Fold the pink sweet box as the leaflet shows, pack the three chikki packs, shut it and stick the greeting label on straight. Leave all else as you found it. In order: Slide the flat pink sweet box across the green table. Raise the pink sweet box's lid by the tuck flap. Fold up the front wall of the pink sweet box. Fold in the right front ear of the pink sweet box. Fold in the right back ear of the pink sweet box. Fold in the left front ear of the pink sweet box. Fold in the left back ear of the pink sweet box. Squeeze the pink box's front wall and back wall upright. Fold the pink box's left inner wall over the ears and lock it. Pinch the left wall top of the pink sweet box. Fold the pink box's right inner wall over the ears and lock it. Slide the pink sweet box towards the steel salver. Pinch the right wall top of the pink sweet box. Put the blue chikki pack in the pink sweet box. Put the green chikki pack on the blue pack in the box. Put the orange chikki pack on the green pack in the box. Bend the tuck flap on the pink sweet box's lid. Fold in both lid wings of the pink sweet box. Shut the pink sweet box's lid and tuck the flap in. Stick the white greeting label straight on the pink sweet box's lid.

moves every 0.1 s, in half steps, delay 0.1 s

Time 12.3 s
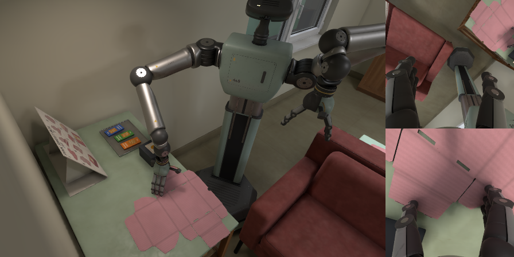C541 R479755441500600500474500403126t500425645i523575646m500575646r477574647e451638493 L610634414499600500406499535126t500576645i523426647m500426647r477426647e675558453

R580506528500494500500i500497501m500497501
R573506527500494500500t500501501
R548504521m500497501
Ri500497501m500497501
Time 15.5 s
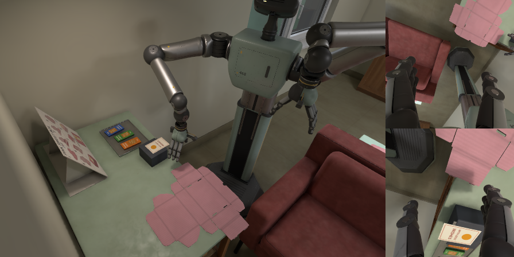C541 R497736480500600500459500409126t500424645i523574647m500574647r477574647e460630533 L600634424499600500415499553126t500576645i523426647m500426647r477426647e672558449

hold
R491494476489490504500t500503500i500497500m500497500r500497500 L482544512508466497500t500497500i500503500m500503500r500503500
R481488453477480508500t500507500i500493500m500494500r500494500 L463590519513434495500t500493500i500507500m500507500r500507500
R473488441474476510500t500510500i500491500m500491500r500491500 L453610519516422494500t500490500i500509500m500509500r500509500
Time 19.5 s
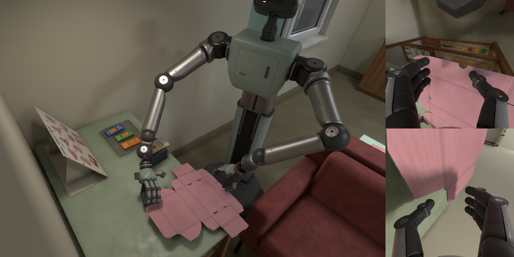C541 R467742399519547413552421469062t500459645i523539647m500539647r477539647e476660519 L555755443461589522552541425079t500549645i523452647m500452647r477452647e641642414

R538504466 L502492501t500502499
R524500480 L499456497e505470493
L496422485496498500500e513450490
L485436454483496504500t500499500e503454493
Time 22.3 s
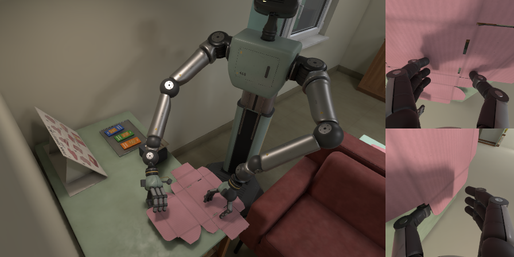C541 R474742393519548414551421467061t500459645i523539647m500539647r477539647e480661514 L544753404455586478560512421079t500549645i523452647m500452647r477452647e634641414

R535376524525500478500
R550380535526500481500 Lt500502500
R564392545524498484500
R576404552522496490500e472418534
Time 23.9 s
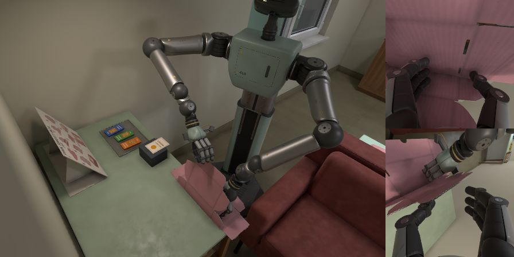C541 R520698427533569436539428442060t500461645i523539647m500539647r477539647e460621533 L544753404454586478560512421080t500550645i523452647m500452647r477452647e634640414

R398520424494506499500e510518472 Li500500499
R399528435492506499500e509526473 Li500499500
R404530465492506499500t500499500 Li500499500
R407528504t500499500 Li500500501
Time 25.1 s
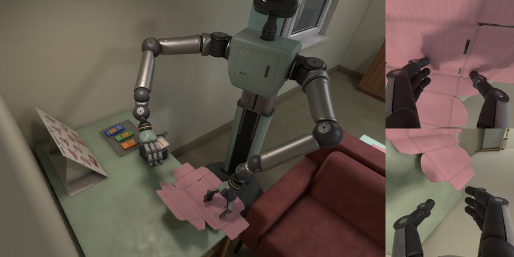C541 R469708428529563428535423446061t500460645i523539647m500539647r477539647e456627548 L544753404455586478560512421080t500550645i523453647m500452647r477452647e634640414

Lt500501500
R504500502 L506516502501500498500
R538514512496504498500 L504516502504500491500
R583534529493510495500 L502518501507500483500
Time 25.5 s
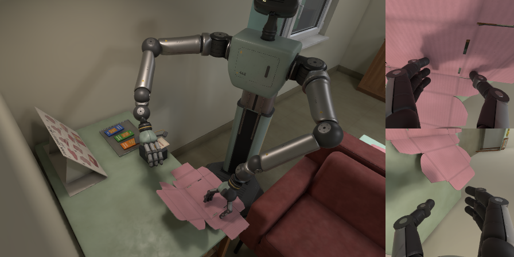C541 R469708428529563428535423446061t500460645i523539647m500539647r477539647e456627548 L544753404455587478560512421080t500550645i523452646m500452647r477452647e634640414

R611548541492514492500 L501518503509498478500
R614548543490514493500e503542519 L501518503508498475500
R615546541490514493500e505542509 L502520501508500475500
R613546540490514493500 L502520501507498475500
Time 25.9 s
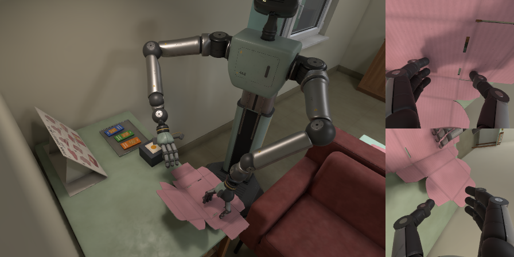C541 R490717436525558423527419448061t500460645i523539647m500539647r477539647e456634554 L543754404467593484562508422080t500550645i523452646m500452647r477452647e625639415

R615548541492514494500 L504520502507498475500
R613548540492514494500 L504520502506498476500
R615548541490514493500e529584478 L504520502505500474500i500500502
R615550541490514493500e538592473 L504520502504500476500
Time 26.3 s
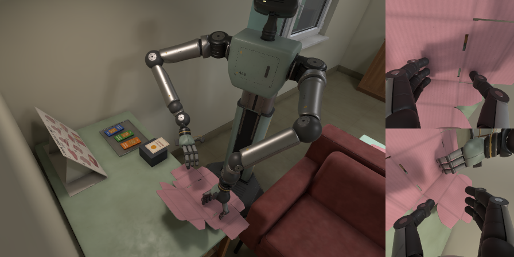C541 R514727444519552417518415451061t500460645i523539647m500539647r477539647e459648553 L542755403483598491563504423080t500550645i523452646m500452647r477452647e613638418

R613548540490514493500e550602474 L505518504501498483500t500499500
R612548539492514494500 Lt500499500
R612552537492514494500 Li500501503
R605554530492514494500
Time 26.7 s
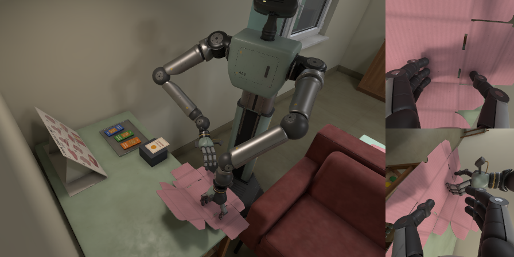C541 R538738453513545412509411456061t500460645i523539647m500539647r477539647e470669548 L542755403494600497564501423080t500550645i523452646m500452647r477452647e605639422

R571562502493510497500e579580477
R535570474e559548469
R503554453498502499500e530518470
R484524445e507498473
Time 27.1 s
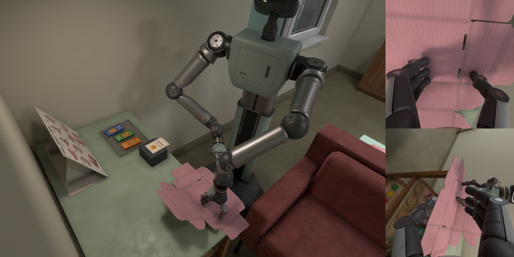C541 R554751454509541409504409460061t500460645i523539647m500539647r477539647e487687544 L542755403493600496564501423080t500550645i523452647m500452647r477452647e604639422

R481490457503500499500e486482477
R488466473506498501500
R493454482514496502500
R492444479523492503500
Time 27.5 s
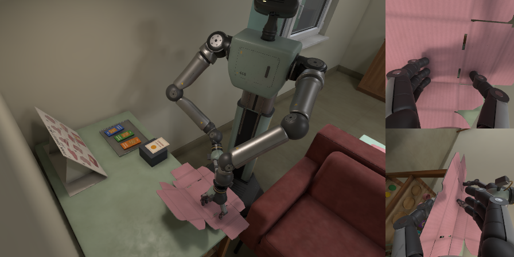C541 R551751445509542410504409458062t500459645i523539647m500539647r477539647e486685539 L542755403493600497564502423080t500550645i523452647m500452647r477452647e605639422

R485442474523484503500
R478446469516478503500t500504501
R470458470510480502500t500505501e454430487
R462468466504486502500t500507500e466442488
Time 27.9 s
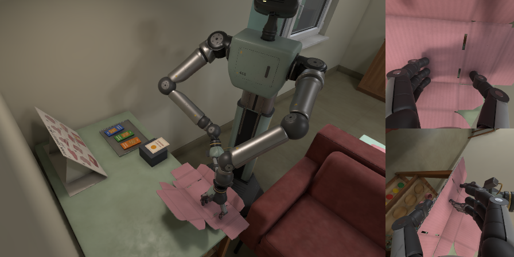C541 R549742441516555418510417446066t500455645i523539647m500539647r477539647e475673537 L542755403493600497564502423080t500550645i523452647m500452647r477452647e605639422

R457482464502496501500t500509500 Li500501501
R455492463502504501500t500510500
R468498473
R482498486501502503500t500509499
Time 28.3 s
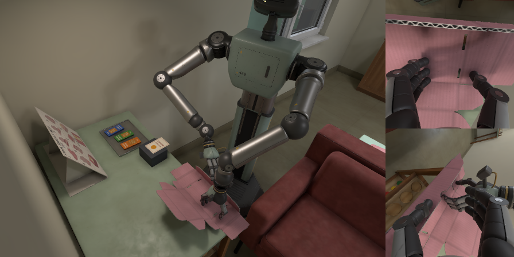C541 R541738435519558421512418444064t500457645i523539647m500539647r477539647e471665535 L542755403493600497564502423080t500550645i523452646m500452647r477452647e605639422

R511498509499498502500
R539498532497496501500
R555514545497500501500e517532505
R555530543496510500500t500499500e532550501
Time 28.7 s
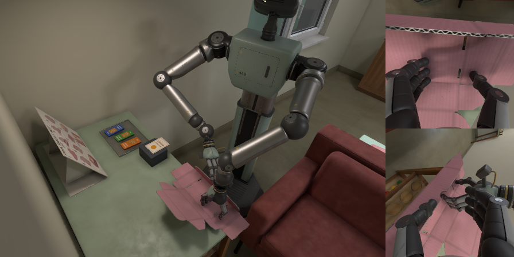C541 R543738436519558421513418444056t500465644i523539647m500539647r477539647e471666536 L542755403493600497564502423080t500550645i523452646m500452647r477452647e605639422

R538528529t500497500
R516512513t500495501
R502500501500502500500 Li500502502
Rt500496500
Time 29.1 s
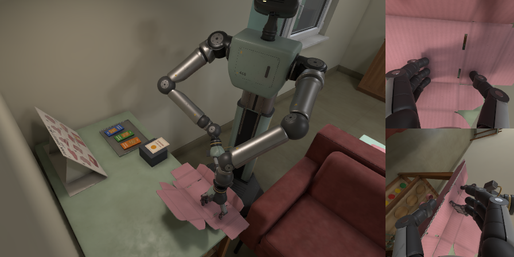C541 R550742442516556419511417445058t500463645i523539647m500539647r477539647e476673536 L542755403493600496564501423080t500550645i523452646m500452647r477452647e605639422

hold
Li500502503
R491490492499494502500
R476478481499486502500
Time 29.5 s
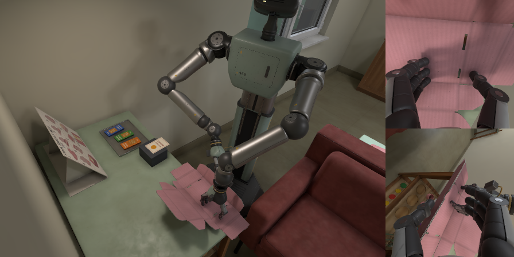C541 R551742442516557419511418444061t500459645i523539647m500539647r477539647e476673536 L542755403493600497564502423080t500550645i523452646m500452647r477452647e605639422

R464474473502488501500
R460480472
R460490467e487474490
R460500467502504501500e495482487
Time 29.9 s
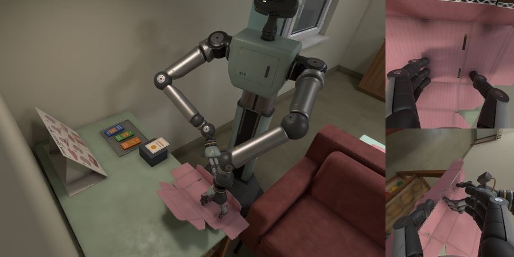C541 R543738437521557421514418445063t500458645i523539647m500539647r477539647e471666536 L542755403493600497564502423080t500550645i523452647m500452647r477452647e605639422

R473502477502506501500 Li500501501
R487500490t500502501
R514498513499498502500t500503501
R539498532497494501500
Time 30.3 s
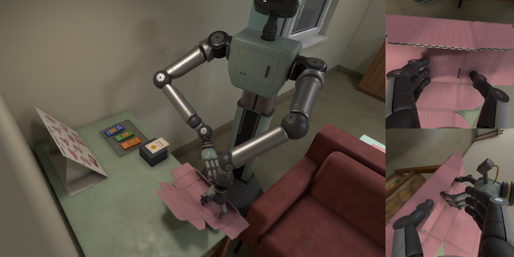C541 R539738434519558421513419443063t500458645i523539647m500539647r477539647e470664535 L542755403493600497564502423080t500550645i523452647m500452647r477452647e605639422

R553516544497500501500e517532505
R555532545496510500500t500501500e532550501
R539528532497510501500e529542499
R517512512t500499500e514520502
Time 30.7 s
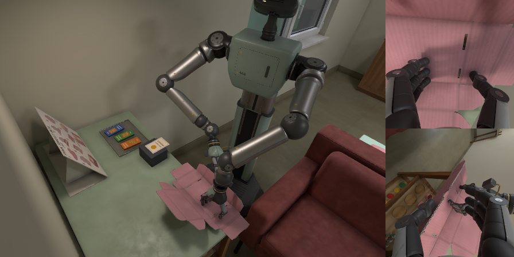C541 R550742443517557419512418445060t500460645i523539647m500539647r477539647e474670536 L542755403493600497564502423080t500550645i523452646m500452647r477452647e605639422

Re502504501
hold
hold
hold
R481508533508484523500
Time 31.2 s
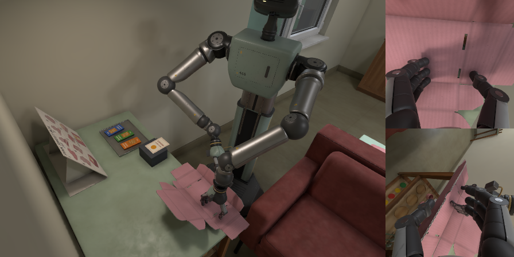C541 R550743443516556419512417445061t500460645i523539647m500539647r477539647e476673536 L542755403493600497564502423080t500550645i523452646m500452647r477452647e605639422

R461516566514470543500e460450518
R450518576515464550500e459444519 L507518505i500502502
R448518569515468546500e465450520
R447508547511480531500
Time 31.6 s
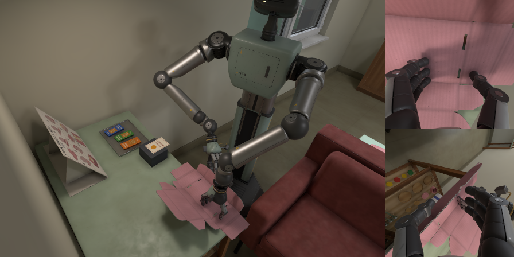C541 R543746454514566426541428444061t500460645i523539647m500539647r477539647e469665539 L542755403493600497564502423080t500550645i523452646m500452647r477452647e605639422

R450494520507490514500
R456482490510486507500
R467474466517478507500
R479474447519482506500t500499499e494444443
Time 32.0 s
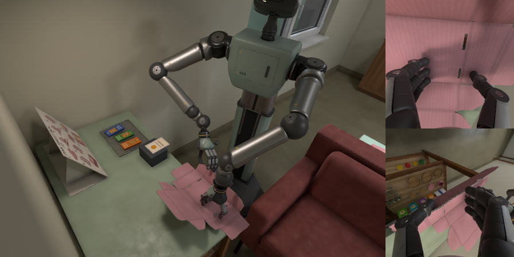C541 R533745459513573433558440446061t500460645i523539647m500539647r477539647e464656544 L542755403494600497564501423080t500550645i523452646m500452647r477452647e604639422

R493478440520492504500e509458423
R510482441518500503500e521472415
R524488445515504504500e530484415
R541494455512502503500e535498424
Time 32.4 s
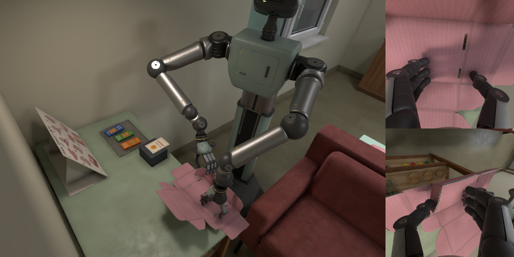C541 R530741448515582444565449443063t500458645i523539647m500539647r477539647e465647530 L542755403494600497564502423080t500550645i523452646m500452647r477452647e604639422

R552502466507502503500t500502500e540510432
R557512479503500503500e539518445
R553518488502496501500t500503500e533518460
R535516495
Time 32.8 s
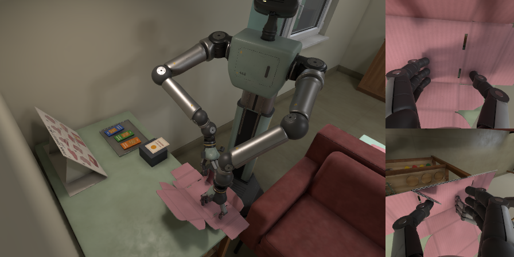C541 R540741441512585449565454439063t500458645i523539647m500539647r477539647e473648516 L542755403493600497564502423080t500550645i523452646m500452647r477452647e604639422

R511506500t500503500
R474488510498502499500
R444474524496504498500 Li500501503
R435478546494502498500e449476574
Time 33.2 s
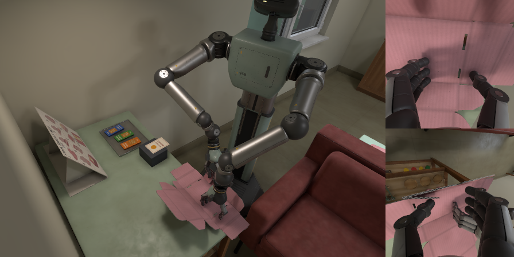C541 R542743441513585450566455440061t500460645i523539647m500539647r477539647e474649515 L542755403493600497564502423080t500550645i523452646m500452647r477452647e604639422

R442490558495498496500t500499500e451482583
R465498541497498497500e470492559
R489500515498500499500e491498520 Li500501502
hold
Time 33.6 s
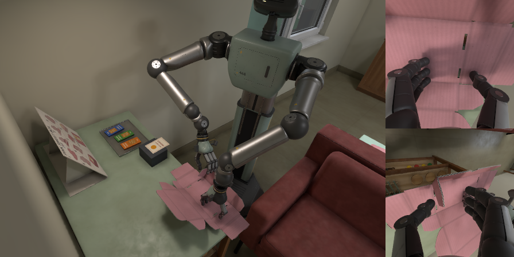C541 R530739450515583447564451441061t500460645i523539647m500539647r477539647e464645530 L542755403494600497564502423080t500550645i523453647m500452647r477452647e605639422

Li500500501
hold
hold
R500500500
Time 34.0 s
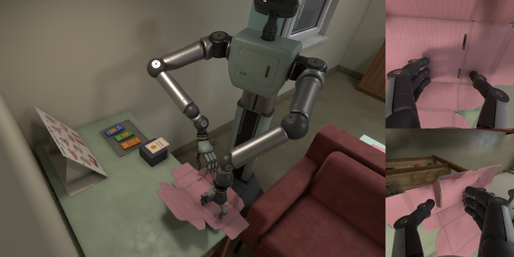C541 R531740450514583447564451441061t500460645i523539647m500539647r477539647e464645530 L542755403493600497564502423080t500550645i523452647m500452647r477452647e604639422

hold
hold
R457508494491490492500
R412514488481480483500
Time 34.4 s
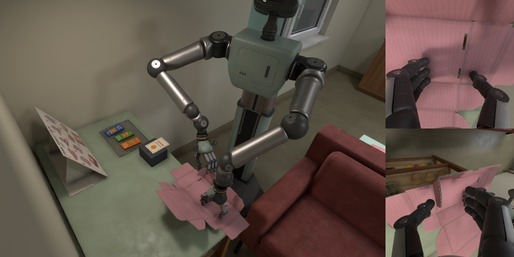C541 R530740450516583446565450442061t500460645i523539647m500539647r477539647e464645530 L542755403493600497564502423080t500550645i523452647m500452647r477452647e604639422

R386516488476476481500 L507518505493500495500
R386514486476476481500
R400518479478480484500e497506523
R414522467485484489500 L509518504
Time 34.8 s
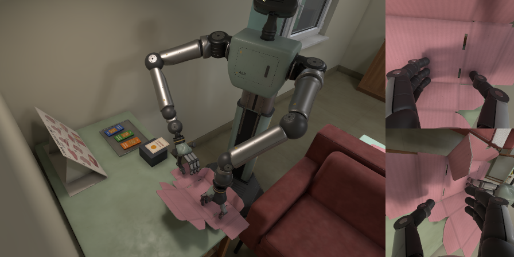C541 R507743447536570438564433463061t500460645i523539647m500539647r477539647e459645546 L541755403494600497564501423080t500550645i523452647m500452647r477452647e604639423

R436528455492490494500 Li500500501
R460526450
R500510459500502500500
R530488471504506502500
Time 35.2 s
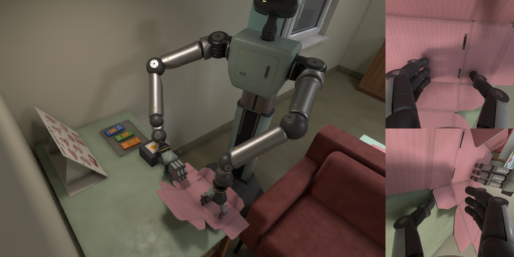C541 R495748438543565437564429470061t500460645i523539647m500539647r477539647e462649541 L542755403494600497564501423080t500550645i523452646m500452647r477452647e604639422

R546470489514514504500 Li500501502
R548458501519520506500
R550456495518520503500e496470483
R548464484513518499500e503476467
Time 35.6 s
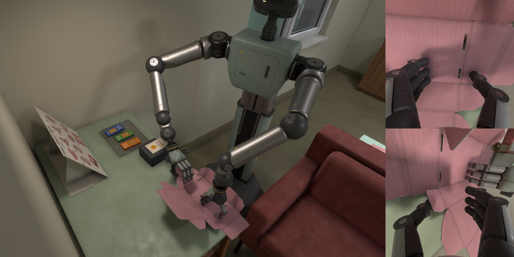C541 R504742436534572439561434457062t500459645i523539647m500539647r477539647e461646539 L542755403494600497564501423080t500550645i523452646m500452647r477452647e604639422

R545474467511514496500e512492457
R539486456509514495500e519504451
R526498446508516492500 Li500501503
R516508444507516490500
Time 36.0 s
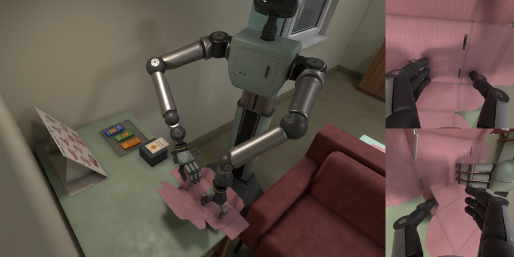C541 R512738428529575441554436445063t500458645i523539647m500539647r477539647e463644531 L542755403494600497564501423080t500550645i523452646m500452647r477452647e604639423

R506520446507522490500t500502500
R501530452508526491500
R500522470504518495500
R500504496500502500500
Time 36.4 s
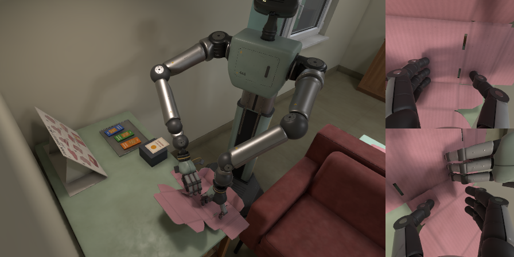C541 R513743417525576441539436434062t500459645i523539647m500539647r477539647e470649521 L542755403494600497564502423080t500550645i523452647m500452647r477452647e604639423

R496480531495484507500
R490466559490470513500
R473474573490472513500e461466560 Li500501501
R459492570494482508500t500499500e469474556
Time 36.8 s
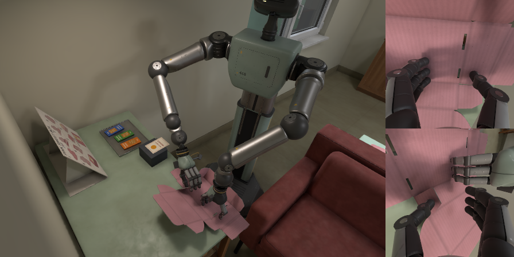C541 R512738425529575441552436443061t500460645i523539647m500539647r477539647e466646526 L542755403494600497564502423080t500550645i523452647m500452647r477452647e604639422

R471500542498490506500 Li500501501
R490500513499496502500
hold
R503500499
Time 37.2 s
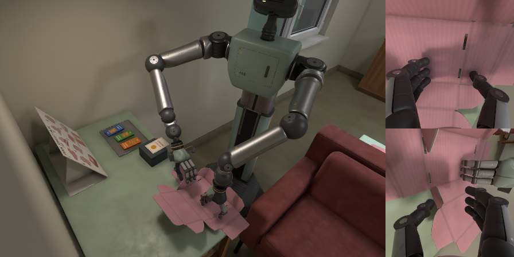C541 R506738433530575441557436448061t500460645i523539647m500539647r477539647e462642534 L542755403494600497564501423080t500550645i523452646m500452647r477452647e604639422

hold
hold
R522492501529504514500t500498500i500502500m500502500r500502500
R540484502556506531500t500494500i500506500m500506500r500506500
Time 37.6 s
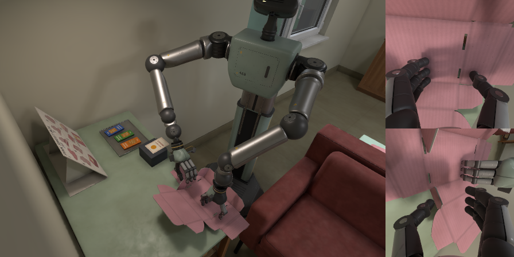C541 R506739433529577443557438446062t500459645i523539647m500539647r477539647e462642534 L542755403494600497564501423080t500550645i523452646m500452647r477452647e604639422

R551474498566506539500t500491500i500509500m500509500r500509500e577430335
R545486502566506539500
R532518503551506533500 Li500500502
R522556505534506521500
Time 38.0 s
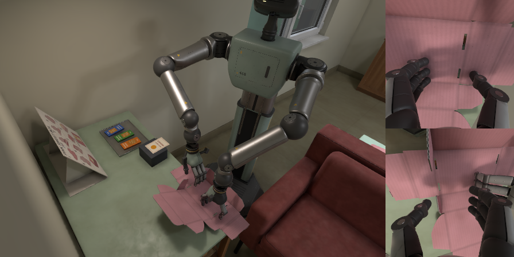C541 R515736434504598483565484425077t500452645i523547647m500547647r477547647e476631506 L542755403494600497564502423080t500550645i523451646m500452647r477452647e604639422

R511582505519504511500
R504586502 Li500503502
R500572500502500505500
R501554503503500508500 L506510507
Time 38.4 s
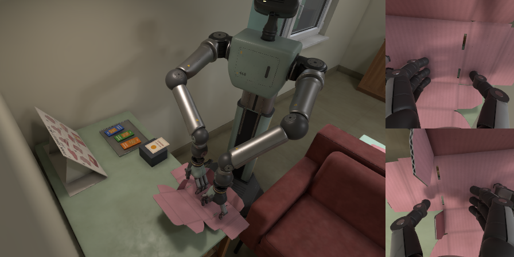C541 R517752435496600495563499423079t500451645i523547647m500548647r477548647e491639493 L542755403494600497564501423080t500550645i523451646m500452647r477452647e604639422

R503528499e525514487 L508476506
R499524506503500503500i500503502 L507436505i500502502
R499524506i500504502 L499406497i500501500
Ri500505503 L500408500i500499499
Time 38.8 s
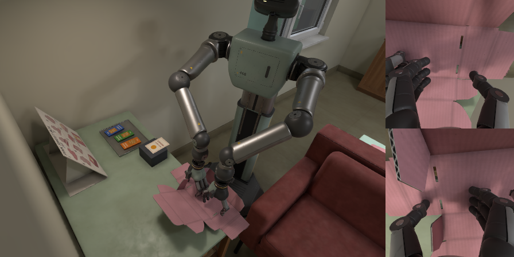C541 R517755434495600495564500423080t500450644i523545645m500547646r477548647e494642492 L543746404495600495564499423080t500550645i523453648m500452647r477452647e606635421

Ri500506503 L500442500
Rt500501501 L500478500i500499499
Ri500507503m500501500
Rt500502501i500508503
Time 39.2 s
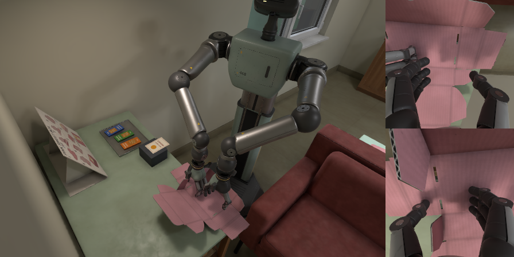C541 R517755434496600496564499423081t500449645i523545645m500548647r477548647e494642492 L543736404495600494564498423080t500550645i523452647m500452647r477452647e609627419

Ri500509503 L507498499504500502500t500498500i500501500m500501500r500501500e507490499
Ri500510503 L548494501524502515500t500495500i500504500m500504500r500504500e575486473
Ri500510502 L590490504546502530500e652500456
Ri500510502 L616488504560502539500t500496500i500504500m500505500r500505500e679514468
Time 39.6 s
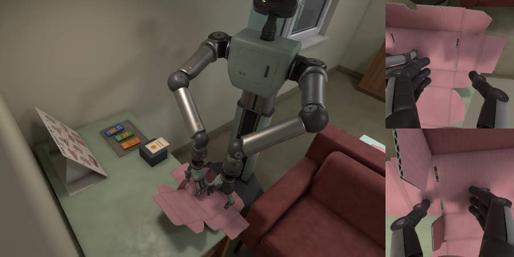C541 R517754434496600496564499423079t500451645i523546647m500548647r477548647e494641492 L548735404488599505563511423076t500547645i523454647m500454647r477454647e615625416

Ri500510501 L619490506563502540500i500504500m500505500r500505500
R500526504i500511501 L607506509556502537500t500498500i500504500m500505500r500505500
Ri500513501 L587530516544500530500t500497500i500504500
L554558521527500518500t500498500i500501500m500501500r500501500
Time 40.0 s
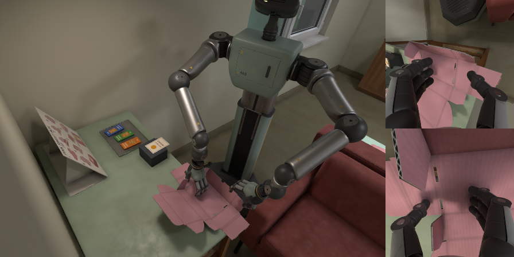C541 R517754434496600496564499423080t500450645i523545646m500548647r477548647e493641492 L572735407463582543552557436068t500545645i523459647m500459647r477459647e648630413

Ri500514501 L525574524t500491499i500504499m500504499r500504499
Ri500515501 L488552528t500498500i500501500m500501500r500501500
Rt500502500 L462516527t500495500i500503500m500503500r500503500
Ri500516501 L451486507t500501500i500499500m500499500r500499500
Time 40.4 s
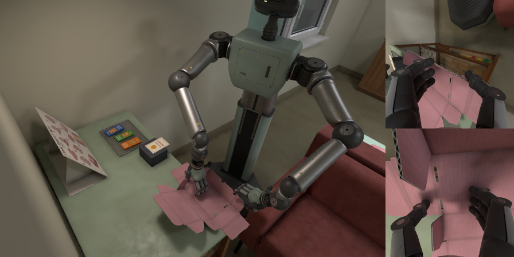C541 R517754434496600496564499423080t500450645i523545646m500548647r477548647e493641492 L574746413459576550548565441060t500540645i523461647m500462646r477462646e652640415

L454472487
Ri500517501 L452468484i500499500
Ri500517500 L450470496
Rt500501500 L449474513497500503500
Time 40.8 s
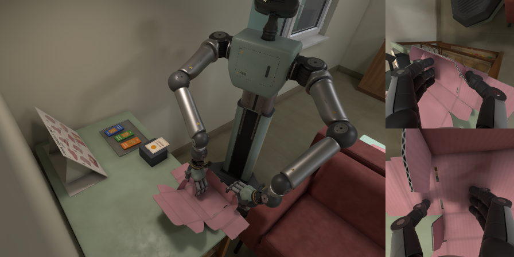C541 R517754434496600496564499423079t500451645i523546646m500548647r477548647e493641492 L565741411459576550549565441063t500542645i523461647m500461646r477461646e646640414

Ri500518500 L451480529495500507500
Ri500518500 L466492544494500508500e511498500
Ri500518500 L476500555494502508500t500498501e515502500
Ri500519500 L491512557495500507500
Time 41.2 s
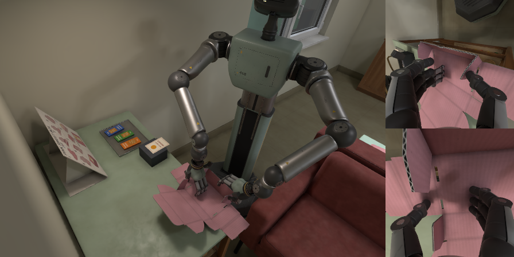C541 R517754434496600496564499423079t500451645i523546646m500548647r477548647e493641492 L556738418456576547546564439063t500542645i523461647m500461646r477461646e644639414

Rt500499500 L498522556495500507500
L501522538t500498500
Ri500520500 L502514516
L505492478503500497500
